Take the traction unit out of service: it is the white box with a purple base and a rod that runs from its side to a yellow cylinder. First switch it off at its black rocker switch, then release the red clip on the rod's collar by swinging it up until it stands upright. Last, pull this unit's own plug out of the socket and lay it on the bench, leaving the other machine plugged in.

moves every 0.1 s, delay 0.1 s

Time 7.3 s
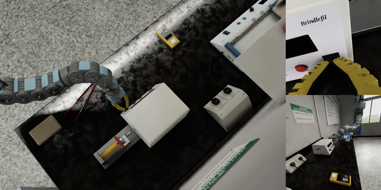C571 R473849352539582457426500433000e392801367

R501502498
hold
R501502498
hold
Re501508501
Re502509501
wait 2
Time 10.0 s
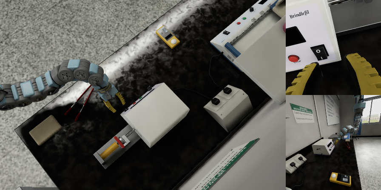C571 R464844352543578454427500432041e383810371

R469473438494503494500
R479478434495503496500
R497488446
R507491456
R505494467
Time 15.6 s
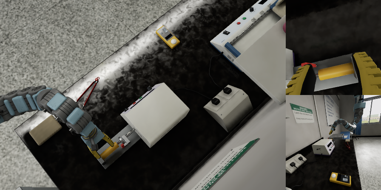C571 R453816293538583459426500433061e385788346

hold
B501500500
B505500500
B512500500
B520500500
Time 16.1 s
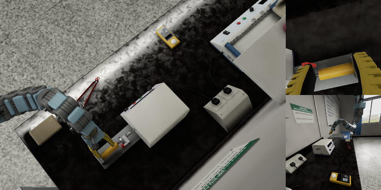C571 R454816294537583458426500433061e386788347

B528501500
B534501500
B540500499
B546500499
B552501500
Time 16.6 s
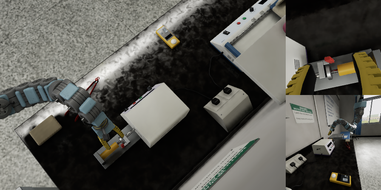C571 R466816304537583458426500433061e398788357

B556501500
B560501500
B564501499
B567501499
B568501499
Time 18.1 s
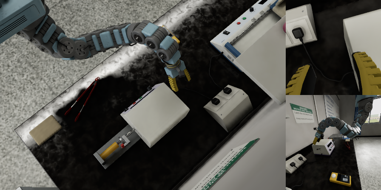C571 R545816374537583458425500434061e478788427

B542501499
B536501500
B530500500
B523500500
B516501500
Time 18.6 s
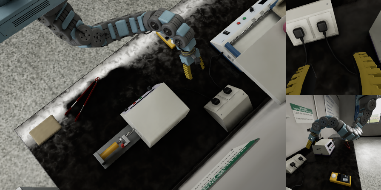C571 R562815389537583458425500434061e495788442

B509500500
hold
hold
R499501500
hold
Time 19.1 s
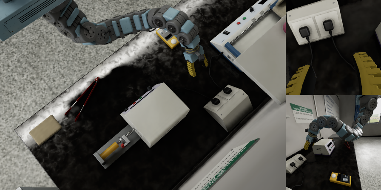C571 R566816392537583458425500434061e498788445

hold
hold
R512516487498500498500
R525532475496500497500
R528537468496500496500
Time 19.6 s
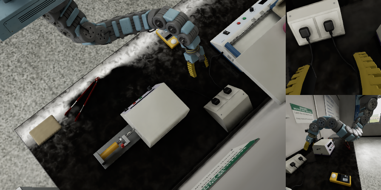C571 R568818390537582457425500434061e499790443

R528536471497499495500
R528536471496498495500
R528537471496498495500
R528536472497498494500
R526534473497498494491
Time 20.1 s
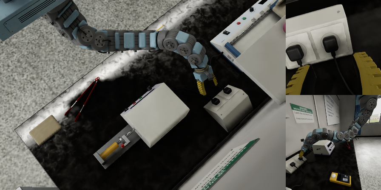C571 R583840373541577450425498434061e503801423

R518526480
R511516489
R509510493e504497486
R508510493e504496487
R504506494e502498491
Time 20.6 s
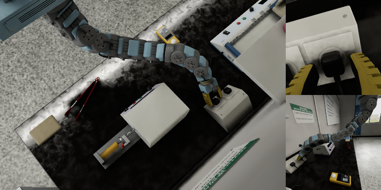C571 R593853363545573448425499434053e508803410

Re500500496
R501499500500500499500
R501499500500500499460
R501499500500500500460
R500499500500500500460
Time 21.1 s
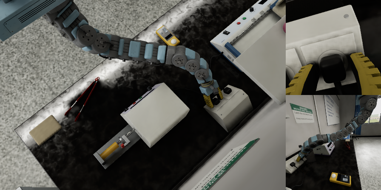C571 R594854362546573449425500433051e508803408

R501499500500500500464
hold
hold
R499497501
R497494503
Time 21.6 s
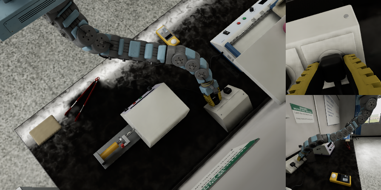C571 R593854362545573449425500434030e508802408

R495491506
R493488508
R491485510
R492486509
R495493505499500500500
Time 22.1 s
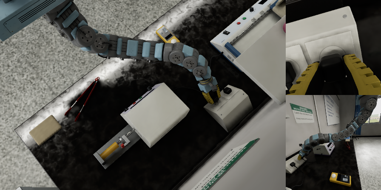C571 R591849365546573449426500433030e506804412

R499497502
hold
hold
hold
hold
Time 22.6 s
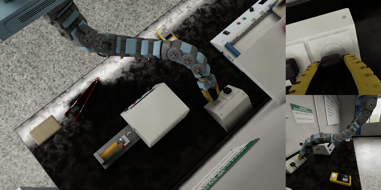C571 R590847366546573449426500433030e505804415

R503504509504497504500
R505507519507493508500
R507505522508491509500e510472482
R507506522509491510500e512467478
R506509521510491510500
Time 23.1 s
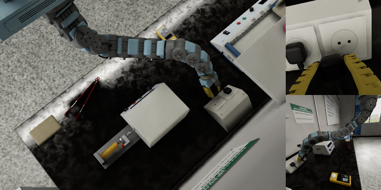C571 R592851374542581459433498426030e508798411

R505512520510492509500
R503517514508494507500
R501520509505496505500
R500517505
R500510501
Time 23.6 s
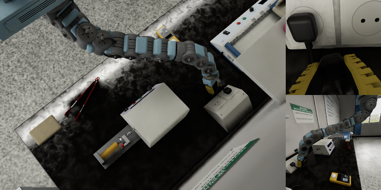C571 R594860382534590474442499419030e517785403

hold
R500501500
hold
hold
R500500500500500500523
hold
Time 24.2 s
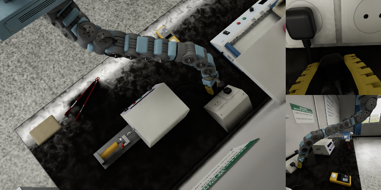C571 R594862383534591475442499419030e517786404

hold
R500499500
hold
hold
R499497501500500500521
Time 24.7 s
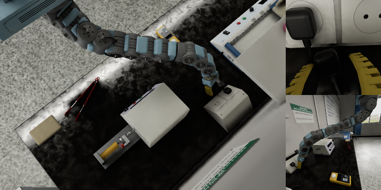C571 R594861383534591475442499419049e517786404

R494485505
R489472507
R486464509
R485461511
R484460511
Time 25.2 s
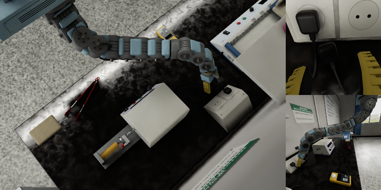C571 R590850386535590475442500419071e510786406

R484460511e488483512
R489470507
R495488503
hold
hold
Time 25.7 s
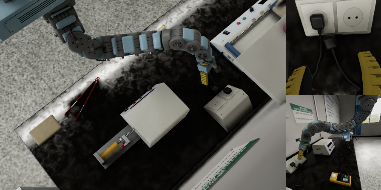C571 R583833390535590475442500419071e504780411

hold
hold
hold
hold
hold
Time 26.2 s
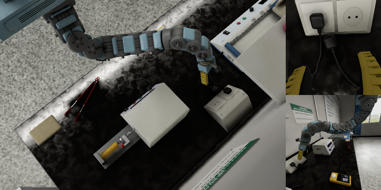C571 R583833390534590475442500419071e504780411

hold
hold
hold
hold
hold
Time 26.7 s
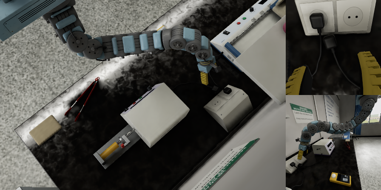C571 R583833390534591475442499419071e504780411

done
